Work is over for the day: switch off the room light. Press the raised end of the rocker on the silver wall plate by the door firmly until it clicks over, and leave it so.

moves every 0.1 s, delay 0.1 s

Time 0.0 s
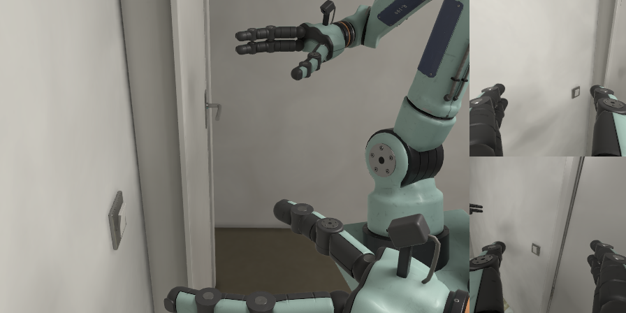C530 R513582495417507444444492583152t500408677i515590678m485590678e600528467 L498582343415507553553504585152t500592677i515409678m485409678e628533333

hold
L497504504501500499500
L492510511502499498500
L486517519504498496500
L481524526505497494500
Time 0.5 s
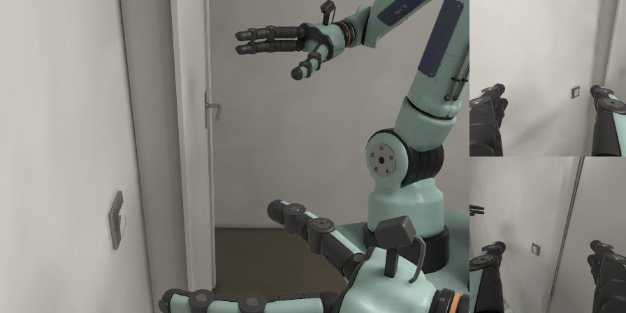C530 R513582495417507444444492582152t500408677i515590678m485590678e600528467 L495585346415508552552501585152t500592677i515409678m485409678e627533332

L479529531506496492500
L478531534507496491500
L478532535509495490500
L478533535509495489500
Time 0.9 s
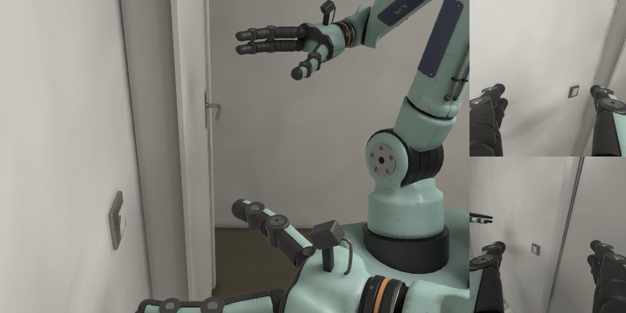C530 R513582495417507445444492583152t500408677i515590678m485590678e600528467 L486598359414513549547486587152t500592677i515409678m485409678e616532329

L479533536509495488500
L480533536510494488500
L482534536511494487500
L483534536511494487500
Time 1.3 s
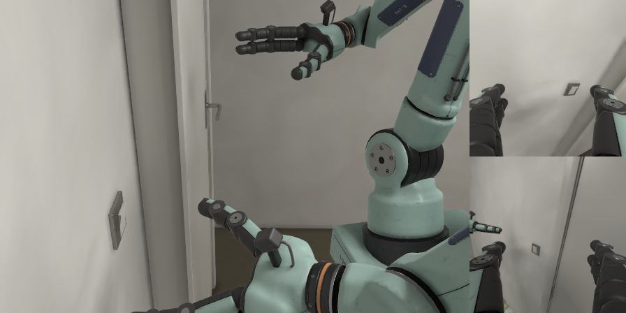C530 R513582495417507445444492583152t500408677i515590678m485590678e600528467 L477612374413521545536466587152t500592677i515409678m485409678e598532326

L483532535511494487500
L484531534511494487500
L486530533511494487500
L487528531511494487500
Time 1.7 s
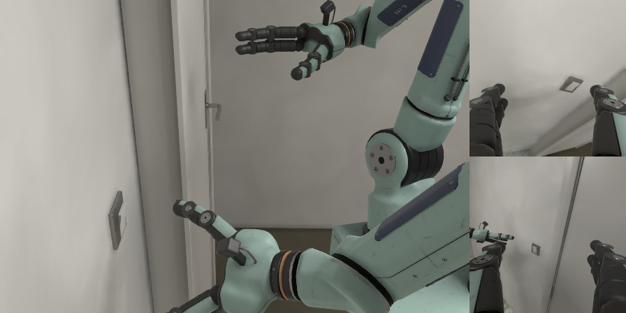C530 R513582495417507445444492583152t500408677i515590678m485590678e600528467 L470626389414531541520446582152t500592677i515409678m485409678e577535327

L490525527510495488500
L492521522508495490500e475506516
L493518519507496491500e481502524
L493517519508496491500e485499532
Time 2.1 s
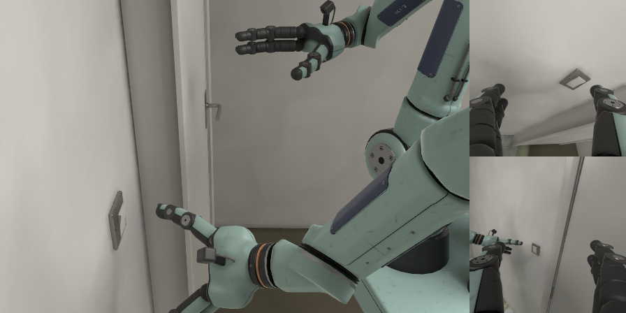C530 R513582495417507445444492583152t500408677i515590678m485590678e600528467 L466637400417539540504433574152t500592677i515409678m485409678e562538334

L494518520508496490500e486498536
L493519521508496490500e486500537
L493519520508495490500e487502534
L494518518508495491500e488504529
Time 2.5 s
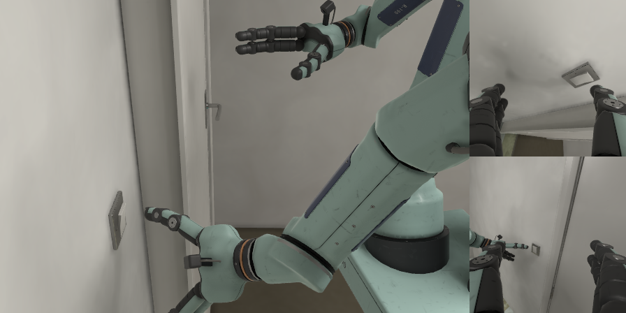C530 R513582495417507445444492583152t500408677i515590678m485590678e600527467 L463645409421546541489425565152t500592677i515409678m485409678e556538348

L496513514506496493500e491503521
L498509510504498495500e494502513
L499504505502499497500
hold
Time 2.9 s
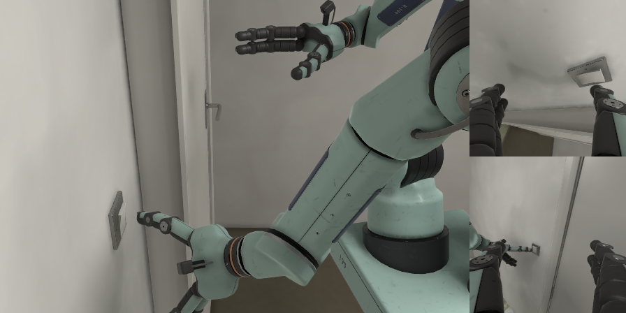C530 R513582495417507445444492583152t500408677i515590678m485590678e600528467 L462651415424550541479421558152t500592677i515409678m485409678e551540358

hold
L495500500
L489499501e497502505
L487499501e497502507
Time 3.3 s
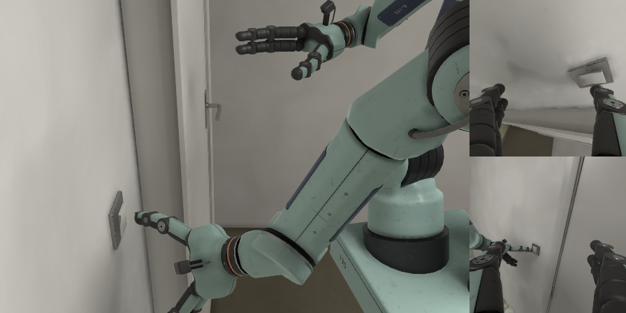C530 R513582495417507444444492582152t500408677i515590678m485590678e600528467 L460651415424551541478421558152t500592677i515409678m485409678e551540358

L488499500e497502507
L488500500e496502506
L488501500e495503506
L487502500e495503507
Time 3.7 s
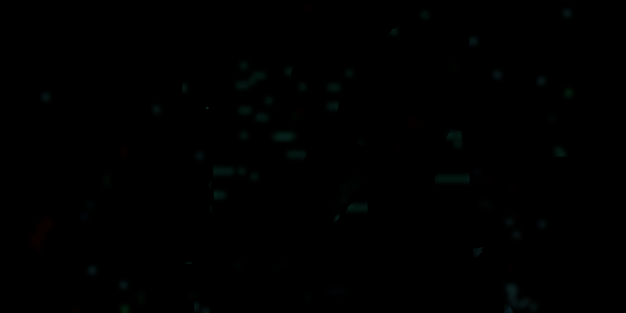C530 R514582495417507444444492582152t500408677i515590678m485590678e600528467 L455651415424550541479421558152t500593676i515409678m485409678e550541361

L486501500e496503508
L487501500t500498501e498501507
L488500500
Lt500498501
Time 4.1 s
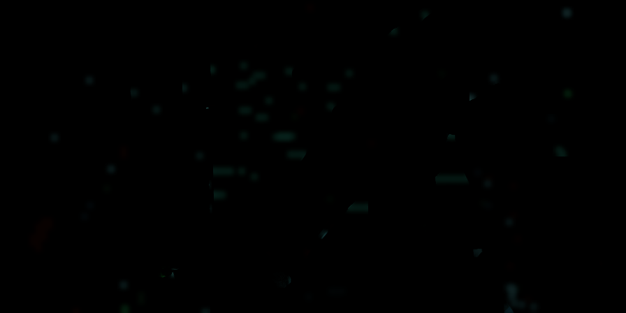C530 R514582495417507444444492582152t500408677i515590678m485590678e601528467 L454651415424548544483420558152t500593676i515409678m485409678e548542362

Lt500498501
L492500500t500498501
L501500499e510494511
L513499499t500498501e518489517
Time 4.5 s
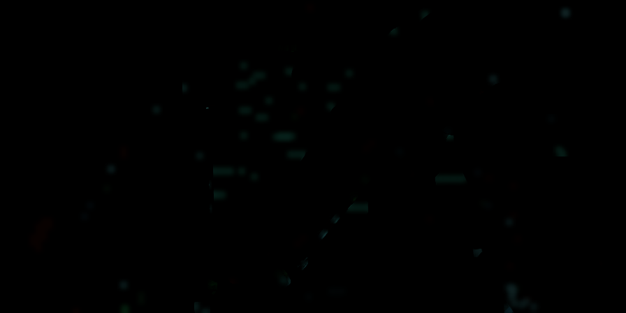C530 R514582495417507445444492583152t500408677i515590678m485590678e600528467 L454651415424547544484420558152t500592677i515409678m485409678e547542362

L532499499e527485523
L547499499t500500499e533483524
L551500499t500501499e532485516
L547500499e527488508
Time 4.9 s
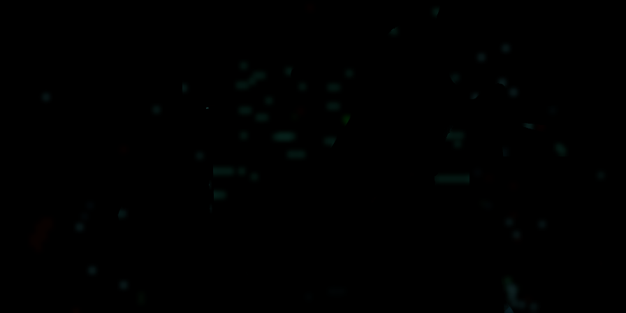C530 R514582495417507444444492582152t500408677i515590678m485590678e600527467 L469650415424550541479421558152t500591677i515409678m485409678e557537370

L536500498t500501500e521491507
L523500500e515495509
L510501501e508498507
L503501500e503499503
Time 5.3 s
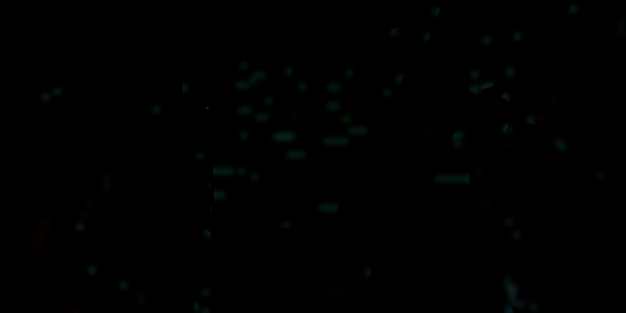C530 R513582495417507444444492582152t500408677i515590678m485590678e600527467 L482650415424550541479421558152t500592676i515409678m485409678e566533373

Le501500500
hold
hold
hold
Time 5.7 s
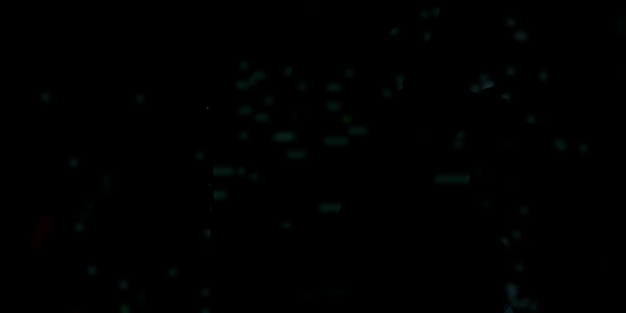C530 R513582495417507444444492582152t500408677i515590678m485590678e601528467 L482650414424551541478421558152t500592677i515409678m485409678e567533374

hold
hold
hold
hold
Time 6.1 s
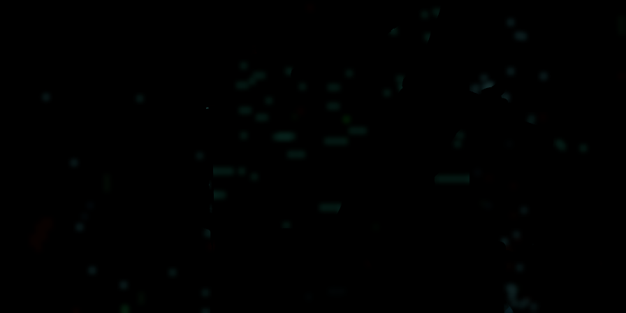C530 R513582495417507444444492582152t500408677i515590678m485590678e601528467 L482650414424551541478421558152t500592677i515409678m485409678e567533374

hold
hold
hold
hold
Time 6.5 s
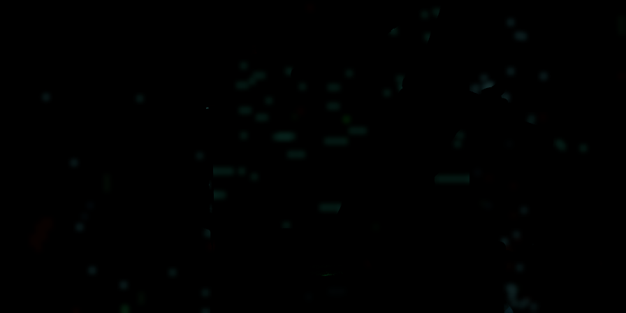C530 R513582495417507444444492582152t500408677i515590678m485590678e601528467 L482650414424551541478421558152t500592677i515409678m485409678e567533374

done
